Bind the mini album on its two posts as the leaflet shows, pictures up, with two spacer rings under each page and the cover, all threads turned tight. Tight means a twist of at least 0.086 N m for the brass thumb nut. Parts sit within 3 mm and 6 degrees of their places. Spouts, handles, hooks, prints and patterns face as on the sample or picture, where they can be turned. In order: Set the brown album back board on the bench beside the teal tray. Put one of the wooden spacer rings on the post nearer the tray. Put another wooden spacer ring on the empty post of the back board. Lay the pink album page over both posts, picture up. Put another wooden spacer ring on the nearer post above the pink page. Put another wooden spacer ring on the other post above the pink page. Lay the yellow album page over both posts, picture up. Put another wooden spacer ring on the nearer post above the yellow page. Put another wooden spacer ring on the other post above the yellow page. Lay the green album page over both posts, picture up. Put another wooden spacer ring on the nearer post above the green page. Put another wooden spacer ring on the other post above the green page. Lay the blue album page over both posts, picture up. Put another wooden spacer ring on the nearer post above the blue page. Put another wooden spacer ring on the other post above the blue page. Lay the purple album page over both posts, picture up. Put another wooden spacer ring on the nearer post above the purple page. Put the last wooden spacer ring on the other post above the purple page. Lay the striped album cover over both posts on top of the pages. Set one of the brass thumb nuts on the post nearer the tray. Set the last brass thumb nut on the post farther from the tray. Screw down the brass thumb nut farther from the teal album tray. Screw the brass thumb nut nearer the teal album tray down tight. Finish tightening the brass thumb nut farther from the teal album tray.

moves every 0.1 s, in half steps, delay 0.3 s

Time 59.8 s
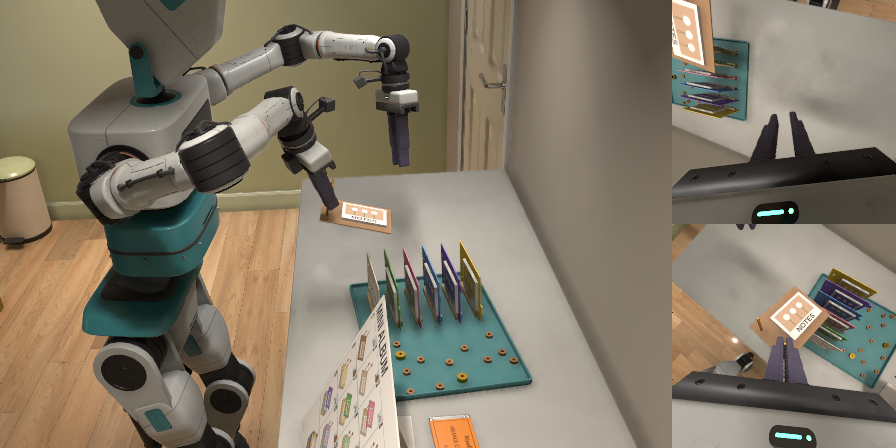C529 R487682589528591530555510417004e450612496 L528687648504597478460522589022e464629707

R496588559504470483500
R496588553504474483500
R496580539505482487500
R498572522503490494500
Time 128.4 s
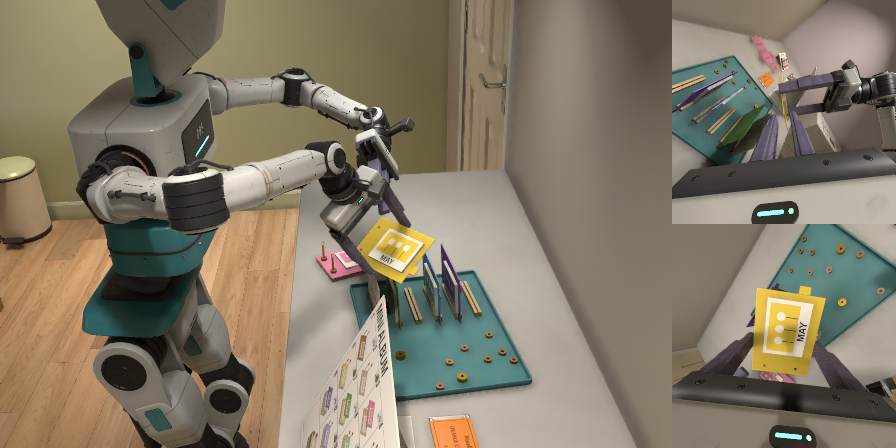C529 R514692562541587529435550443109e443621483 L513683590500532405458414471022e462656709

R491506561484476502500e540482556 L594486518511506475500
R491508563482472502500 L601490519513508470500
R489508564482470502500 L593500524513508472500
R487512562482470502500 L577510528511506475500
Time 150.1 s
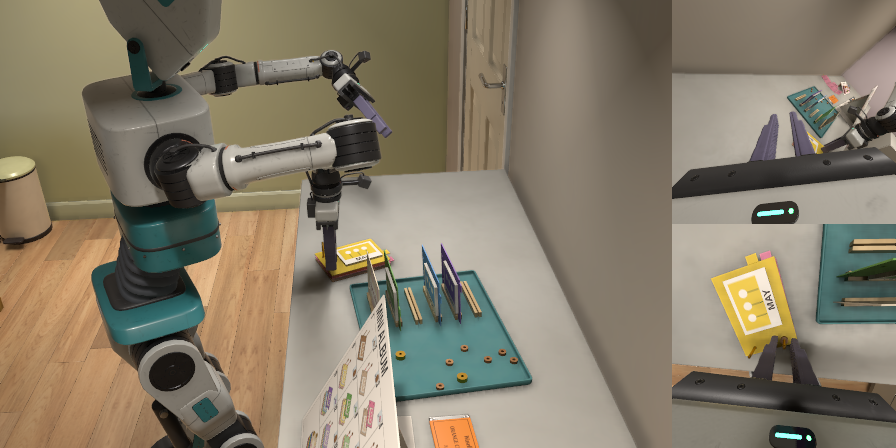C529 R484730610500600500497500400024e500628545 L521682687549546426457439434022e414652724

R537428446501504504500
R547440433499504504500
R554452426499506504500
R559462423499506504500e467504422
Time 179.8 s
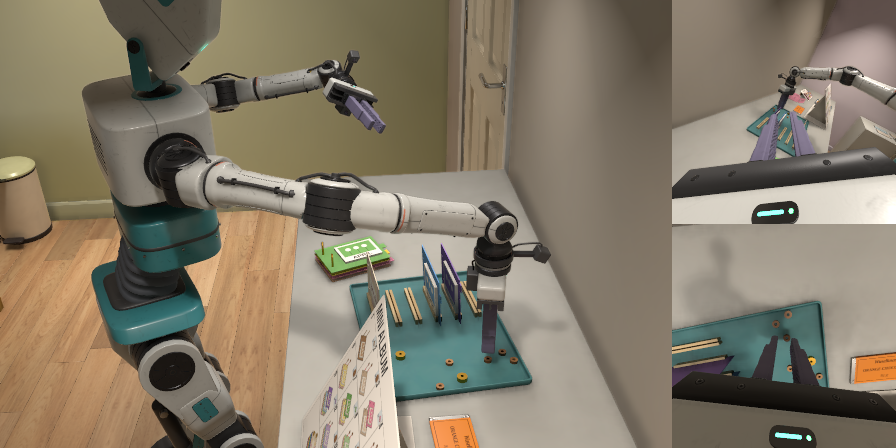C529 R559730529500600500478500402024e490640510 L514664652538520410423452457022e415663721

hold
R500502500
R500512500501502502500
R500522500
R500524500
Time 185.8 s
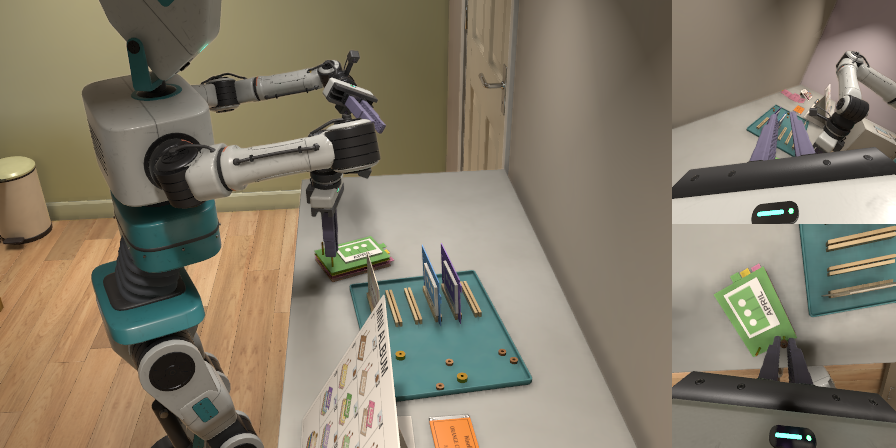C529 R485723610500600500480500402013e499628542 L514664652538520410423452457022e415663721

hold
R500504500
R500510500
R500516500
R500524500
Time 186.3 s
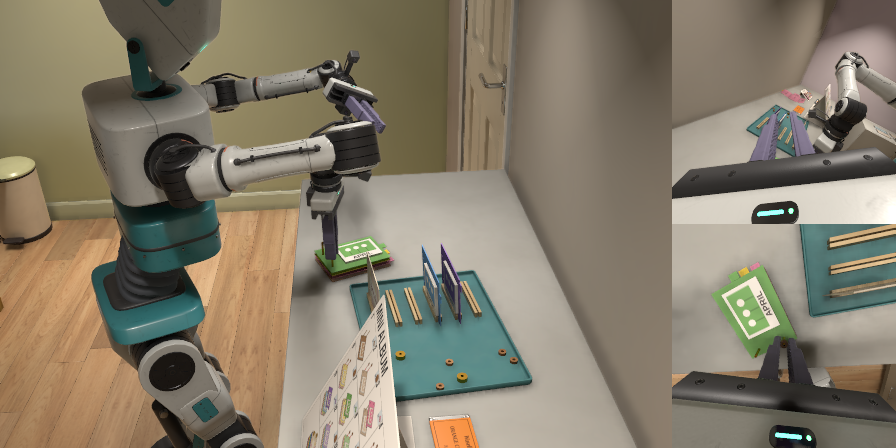C529 R485725610500600500480500402013e500629542 L514664652538520410423452457022e415663721

R499532498
R500524500
R500512500500500500500
R500508500500500500511
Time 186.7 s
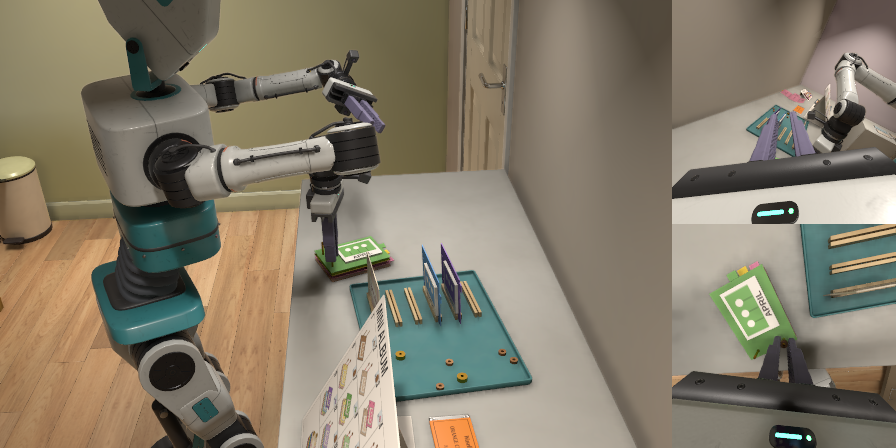C529 R485728610500600500480500402013e500631543 L514664652538520410423452457022e415663721

hold
hold
hold
hold
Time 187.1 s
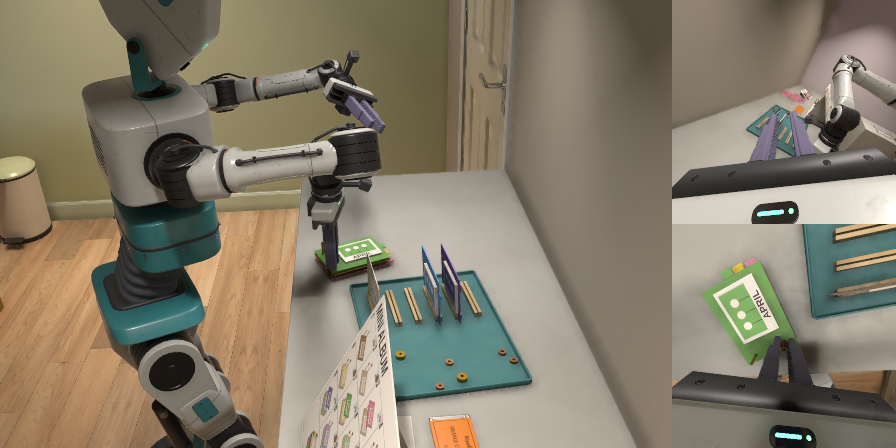C529 R485731610500600500480500402013e500633544 L514664652538520410423452457022e415663721

hold
R500498500
R500490500
R500476500
R500460500
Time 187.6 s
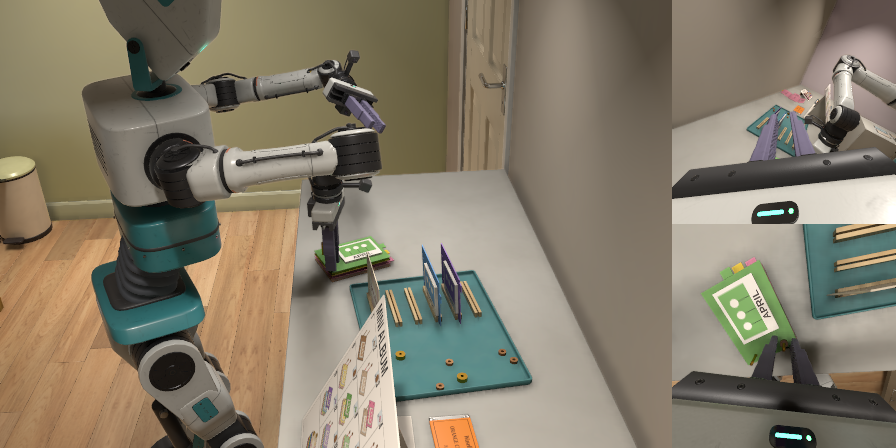C529 R485731610500600500480500402024e500633544 L514664652538520410423452457022e415663721

R500446500e493468491
R500444500e493468490
R500450500e493472490
R500462500
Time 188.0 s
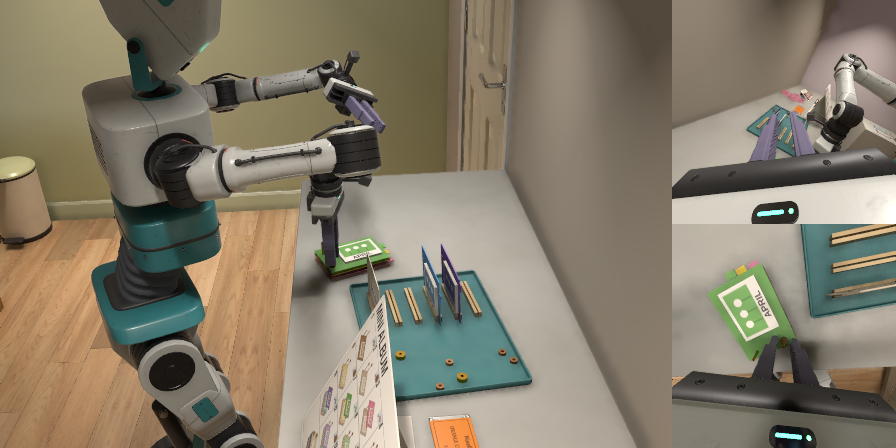C529 R485726610500600500480500402024e500630542 L514664652538520410423452457022e415663721

R500476500
R500490500
hold
R500500500
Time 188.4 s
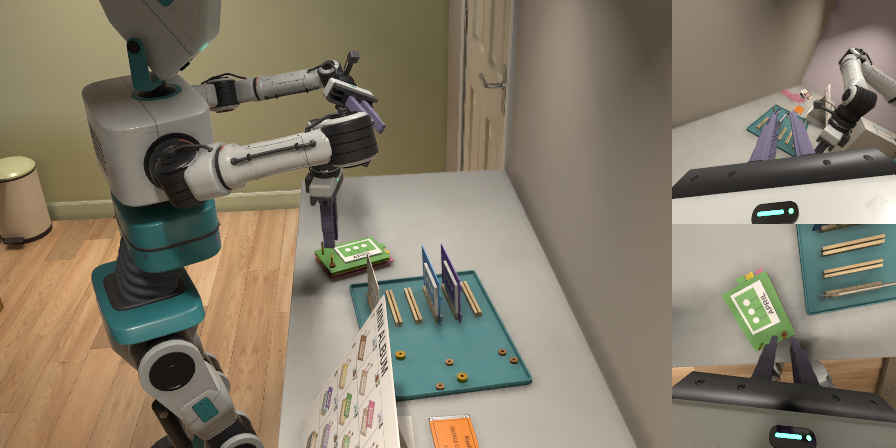C529 R485715610500600500480500402024e498624540 L514664652538520410423452457022e415663721

hold
B500500501
B500500511
B500500528
R499500502 L499500504 B500500542
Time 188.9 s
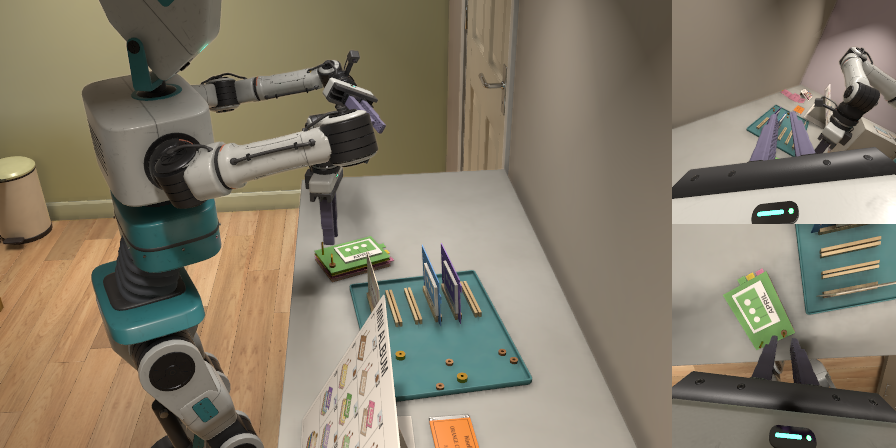C529 R485714610500600500480500402024e498623540 L514664652538520410423452457022e415663721

L497500505 B500500546
R500500502 B500500539
B500500522
hold
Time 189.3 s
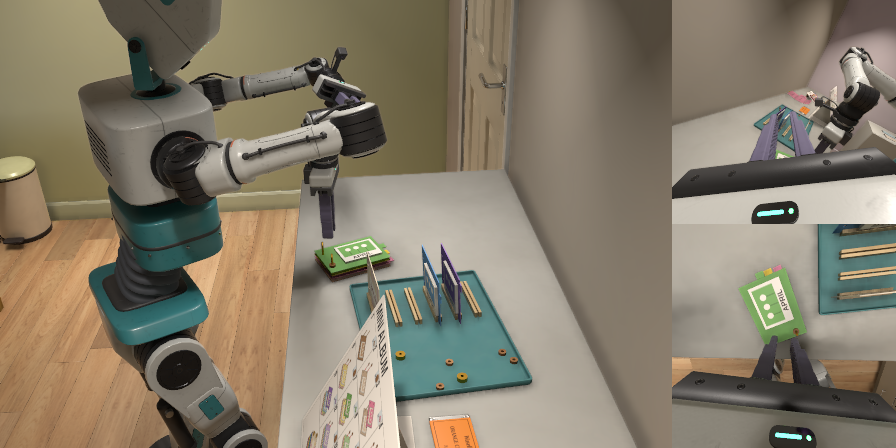C529 R483714619500600500489500401024e502623549 L509664664546520414428452450022e406663723

R501500496 L503500496
hold
R500500500
hold
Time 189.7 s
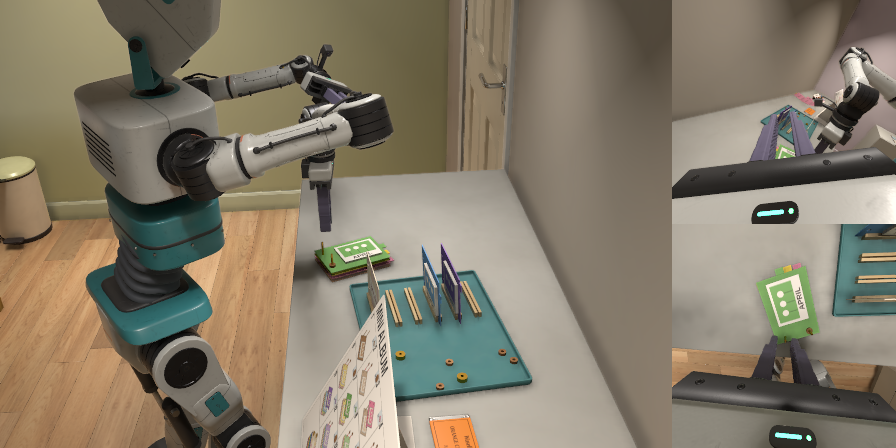C529 R482714625500600500495500400024e506623558 L505664671551520416431452446022e396663724

hold
hold
R508488499500504500500
R520476497500510500500
R537472493500518500500
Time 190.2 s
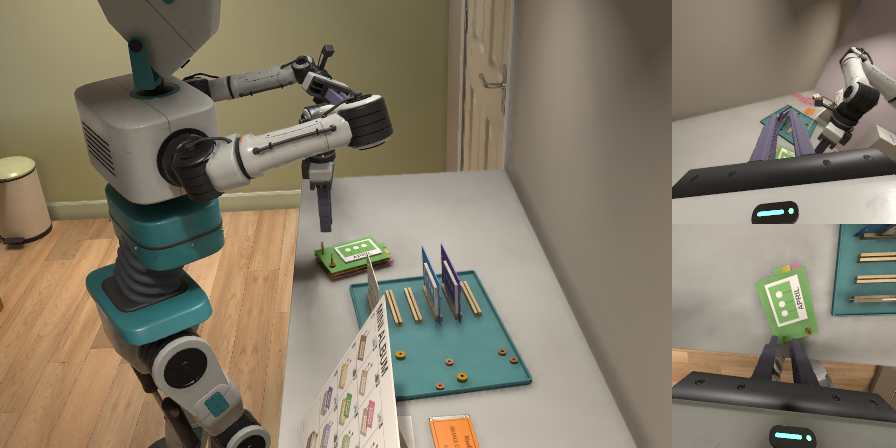C529 R482714625500600500495500400024e506623557 L505664671551520416430452446022e396663724

R551472489500526500500
R561472486500534500500
R564474484500536500500
R564478480500536500500
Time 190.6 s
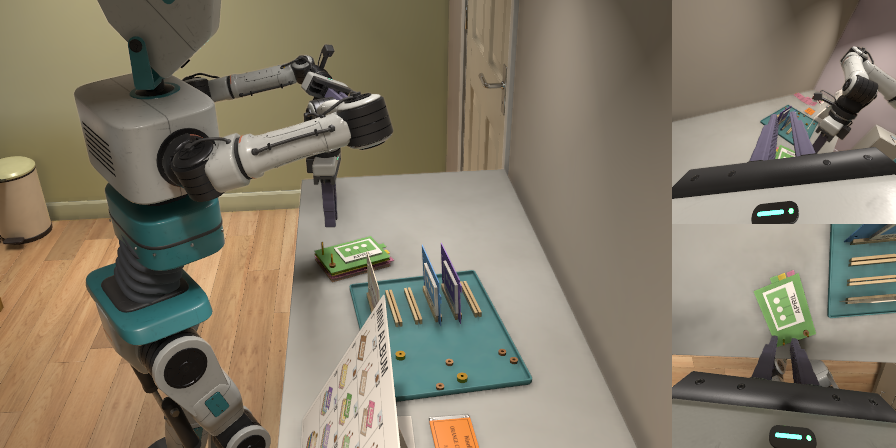C529 R486710624500600500487500401024e505622554 L505664671551520416430452446022e396663724

R562482478500536500500
R559486476500538500500
R559488474500538498500e495496478
R557490473498536498500e495496480
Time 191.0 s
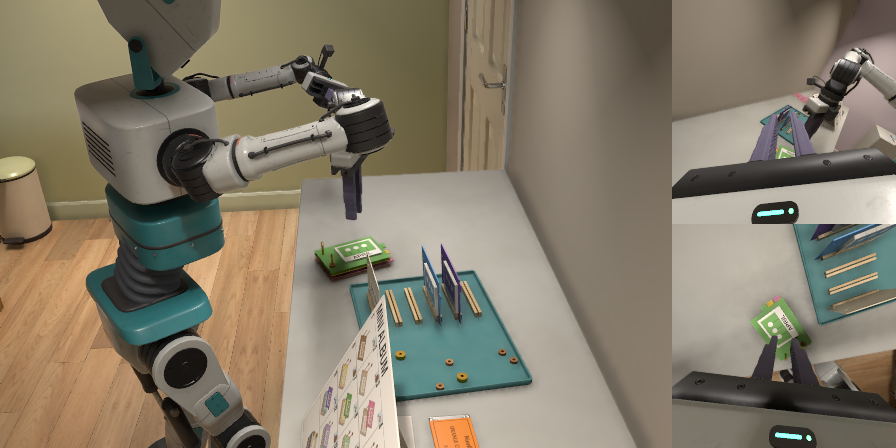C529 R500704620500600500461500408024e505622547 L505664671551520416430452446022e396663724

R555492473500536500500e495498480
R553494471500536500500
R552494469500536498500
R551494469500536498500
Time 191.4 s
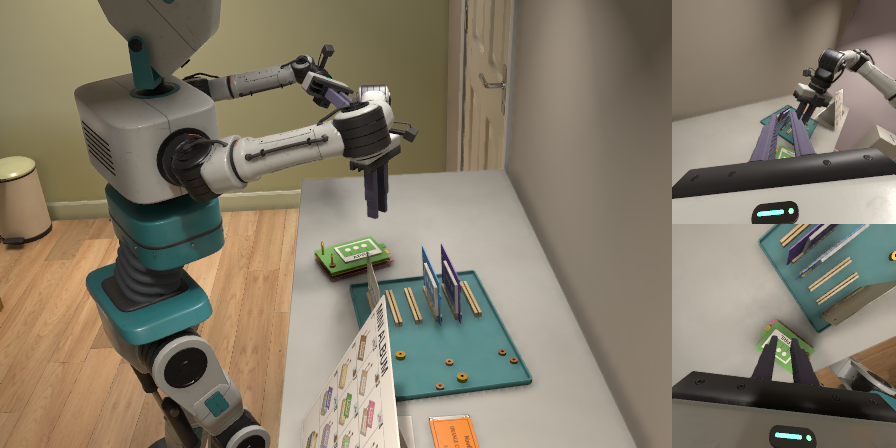C529 R513701615500600500437500422024e504622541 L505664671551520416430452446022e396663724

R550496467500536500500
R548500466500536500500
R548502464500536500500
R546502464498536500500
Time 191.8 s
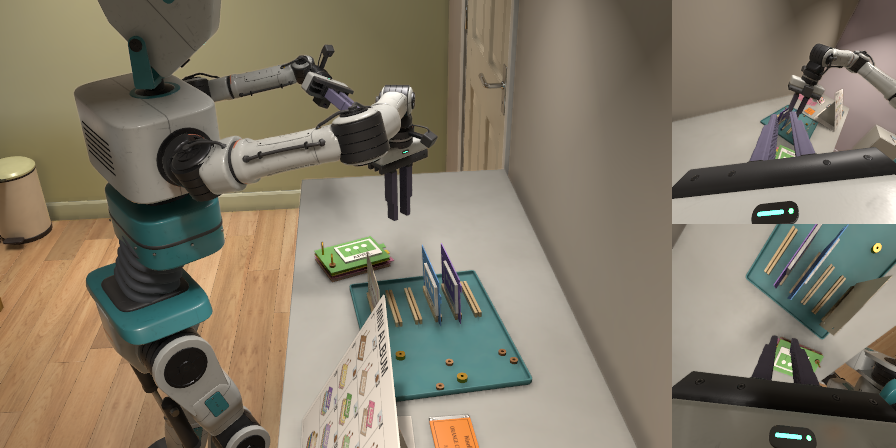C529 R525700608500600500418500443024e503622537 L505664671551520416431452446022e396663724

R544502464498538500500
R544504462500538498500
R543506458500536498500e494500485
R541506458500536500500
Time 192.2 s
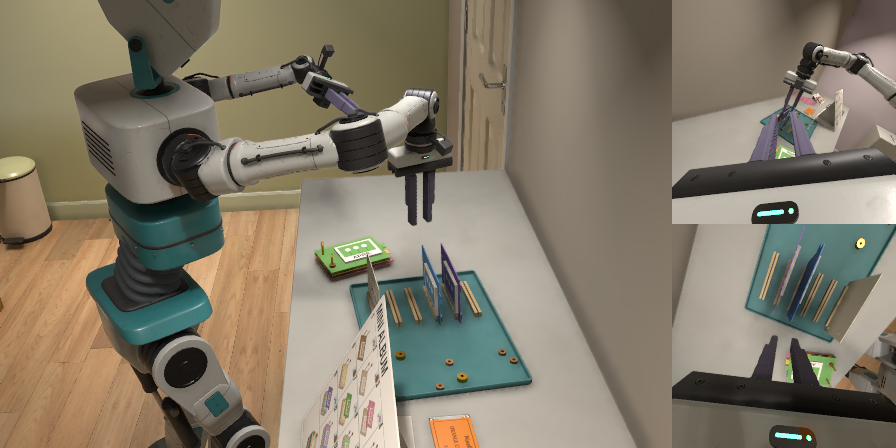C529 R535700600499600500405499468024e502624533 L505664671551520416431452446022e396663724

R539506459500536500500
R537510457500536498500
R537512455500536498500
R536512453500536500500
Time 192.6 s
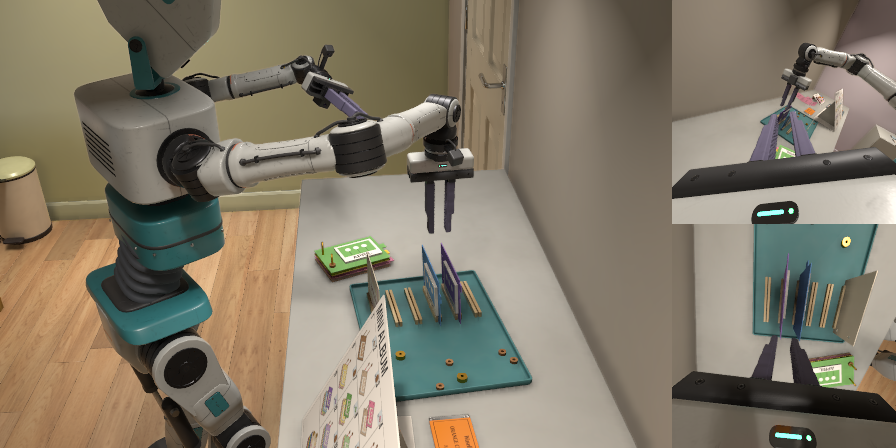C529 R545701592500600500400500496024e502625531 L505664671551520416431452446022e396663724

R534512453500536500500
R532514454498536500500
R532516452498536498500
R532516450500536498500
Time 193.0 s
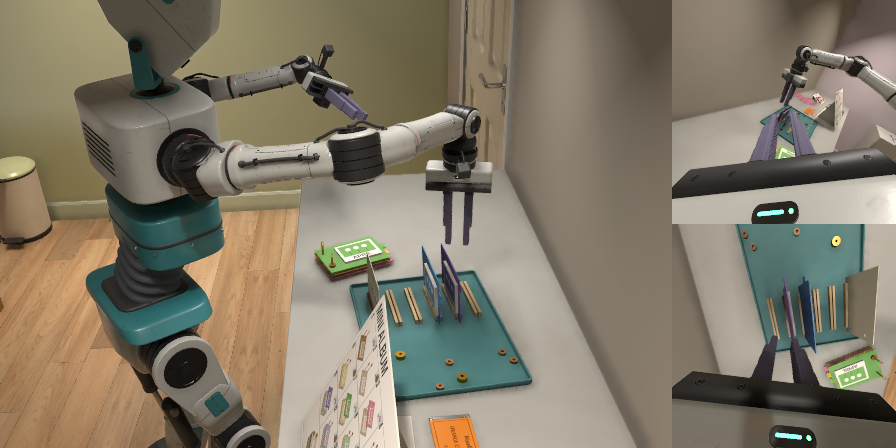C529 R553704582500600501403500524024e501627528 L505664671551520416430452446022e396663724

R530518448500538500500
R527520446500538500500
R527522446500536498500
R525522444500536500500
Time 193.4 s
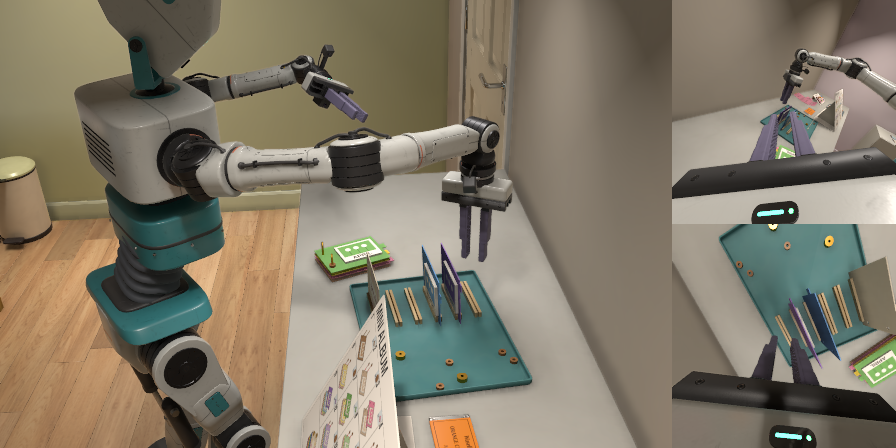C529 R560707571500600500413500550024e501629526 L505664671551520416431452446022e396663724

R523524443500536500500
R523526443498536498500
R521528441498536498500
R518532439500536500500
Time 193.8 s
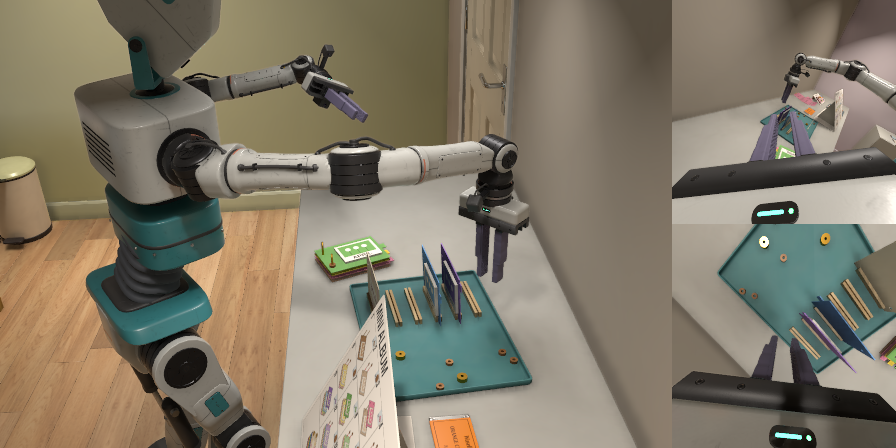C529 R566712559500600500431499573024e500632524 L505664671551520416431452446022e396663724

R518534435500536500500
R516536435500536500500
R512538436500536500500
R511540442500532498500
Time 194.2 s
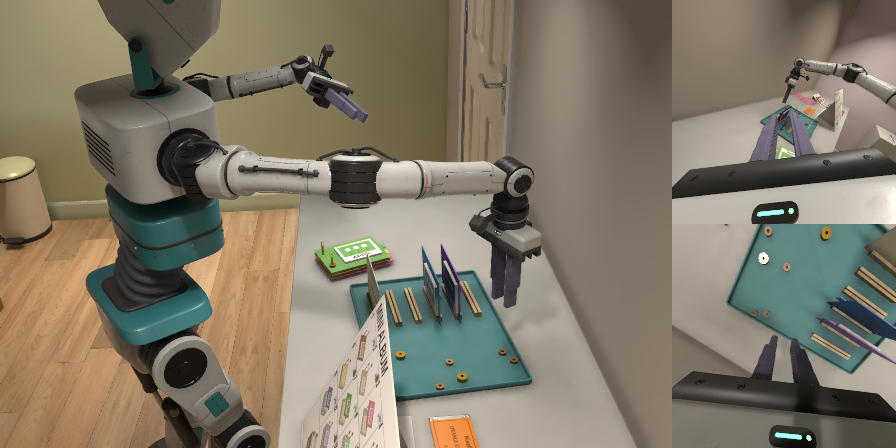C529 R570718546500600500454500589024e500636523 L505664671551520416431452446022e396663724

R508540451498526498500
R504534465498516500500
R502524482500508500500
R501512492
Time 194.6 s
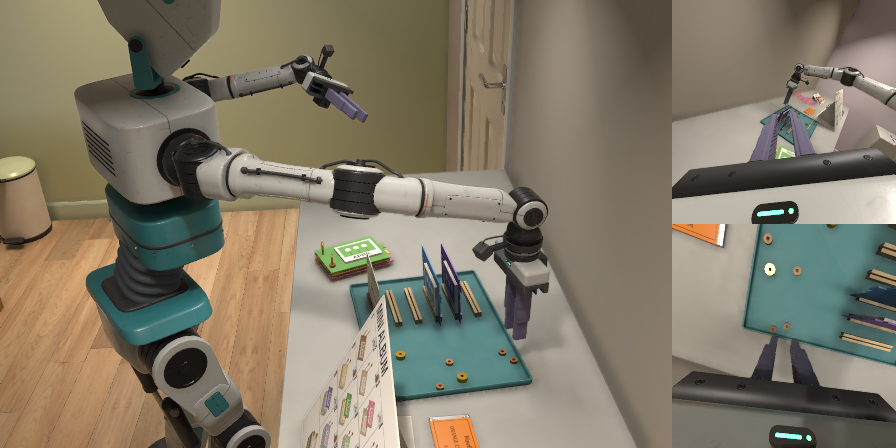C529 R573726532500600501479499598024e501641523 L505664671551520416431452446022e396663724

hold
R500500500
hold
R500502500
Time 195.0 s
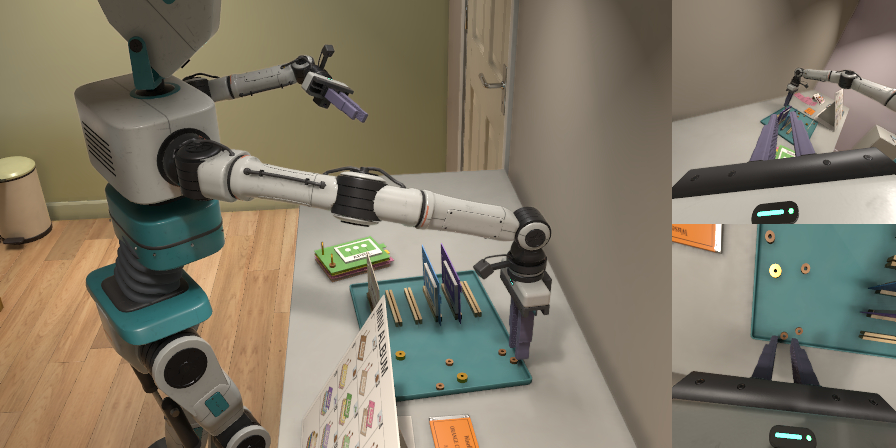C529 R573732526500600500488500599024e501645525 L505664671551520416431452446022e396663724

R500506500
R500510500
R502512500500502500500
R502510500
R502510502
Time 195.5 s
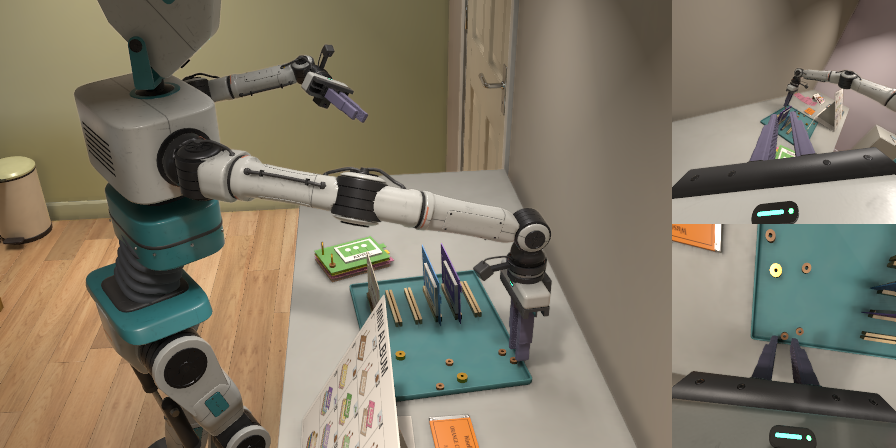C529 R573733526500600500487500599024e501645525 L505664671551520416430452446022e396663724

R500512500
R500512500
R500516500
R500502500
